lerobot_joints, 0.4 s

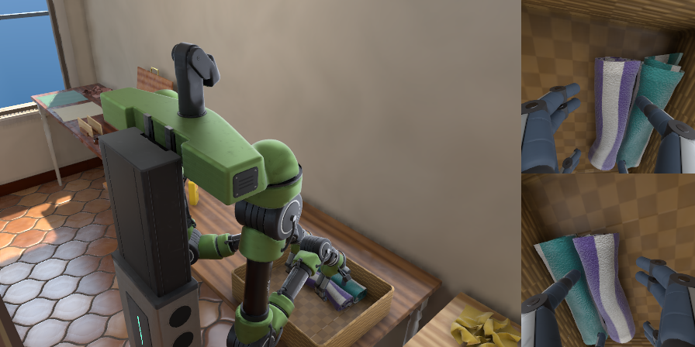R joints -14 -16 126 -17 -67 -157, 435 -167 869, 11 -2 -99, -98 14 -11, 78, tips 0 -48 145, 12 47 147, -12 47 147. L joints -43 -2 113 -32 -77 -137, 435 -20 867, 11 0 -99, 99 3 11, 79, tips 0 48 146, 12 -47 147, -12 -47 146. Torso joints 629. Base. Camera -477 -834 1920, 57 66 -48, 76 -65 1
{"right_j1.pos": -14.5, "right_j2.pos": -15.9, "right_j3.pos": 126.1, "right_j4.pos": -17.4, "right_j5.pos": -67.0, "right_j6.pos": -157.2, "right_grip.pos": 62, "right_thumb_x.pos": 0.0, "right_thumb_y.pos": -48.5, "right_thumb_z.pos": 145.3, "right_index_x.pos": 11.5, "right_index_y.pos": 47.2, "right_index_z.pos": 146.7, "right_middle_x.pos": -11.5, "right_middle_y.pos": 46.8, "right_middle_z.pos": 146.7, "left_j1.pos": -43.2, "left_j2.pos": -2.3, "left_j3.pos": 113.2, "left_j4.pos": -31.7, "left_j5.pos": -76.5, "left_j6.pos": -137.2, "left_grip.pos": 62, "left_thumb_x.pos": 0.0, "left_thumb_y.pos": 48.5, "left_thumb_z.pos": 145.6, "left_index_x.pos": 11.5, "left_index_y.pos": -47.4, "left_index_z.pos": 146.6, "left_middle_x.pos": -11.5, "left_middle_y.pos": -47.3, "left_middle_z.pos": 146.2, "t1.pos": 629.3, "forward.pos": 0.0, "left.pos": 0.0, "turn_left.pos": 0.0}

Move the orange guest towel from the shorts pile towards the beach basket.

{"right_j1.pos": -15.5, "right_j2.pos": -13.1, "right_j3.pos": 133.9, "right_j4.pos": -18.0, "right_j5.pos": -77.2, "right_j6.pos": -158.9, "right_grip.pos": 62, "right_thumb_x.pos": 0.0, "right_thumb_y.pos": -49.2, "right_thumb_z.pos": 145.2, "right_index_x.pos": 11.5, "right_index_y.pos": 47.6, "right_index_z.pos": 146.9, "right_middle_x.pos": -11.5, "right_middle_y.pos": 46.6, "right_middle_z.pos": 146.9, "left_j1.pos": -43.5, "left_j2.pos": 0.0, "left_j3.pos": 120.7, "left_j4.pos": -32.2, "left_j5.pos": -85.1, "left_j6.pos": -141.2, "left_grip.pos": 62, "left_thumb_x.pos": 0.0, "left_thumb_y.pos": 48.3, "left_thumb_z.pos": 145.6, "left_index_x.pos": 11.5, "left_index_y.pos": -47.8, "left_index_z.pos": 146.2, "left_middle_x.pos": -11.5, "left_middle_y.pos": -47.6, "left_middle_z.pos": 146.3, "t1.pos": 629.3, "forward.pos": 0.0, "left.pos": 0.1, "turn_left.pos": 0.0}
